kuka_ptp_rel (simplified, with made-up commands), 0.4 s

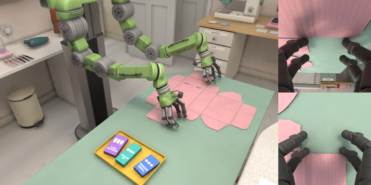R joints -3 8 67 32 152 91 -115, 707 -172 825, 52 1 -86, 2 -100 0, 62, tips 18 -39 147, 18 39 146, -18 37 147, -18 -40 147. L joints 9 23 27 71 40 -109 -62, 702 275 824, 51 0 -86, -1 100 -1, 60, tips 18 39 146, 18 -37 146, -18 -39 147, -18 39 147. Torso joints 570. Base. Camera 1055 -881 1517, -52 64 -57, 79 61 -3

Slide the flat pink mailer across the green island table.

R: PTP_REL {A1 2.48, A2 -19.78, A3 13.04, A4 9.69, A5 -0.36, A6 3.90, A7 -4.03}
R: GRIP(61.4)
R: SET_middle({middle_x 0.0, middle_y 1.2, middle_z -0.5})
L: PTP_REL {A1 -1.47, A2 -13.37, A3 5.32, A4 14.00, A5 3.87, A6 -8.61, A7 6.22}
L: GRIP(65.4)
L: SET_thumb({thumb_x 0.0, thumb_y -0.1, thumb_z 1.1})
L: SET_index({index_x 0.0, index_y -1.0, index_z 0.1})
SET_torso({t1 0.9})
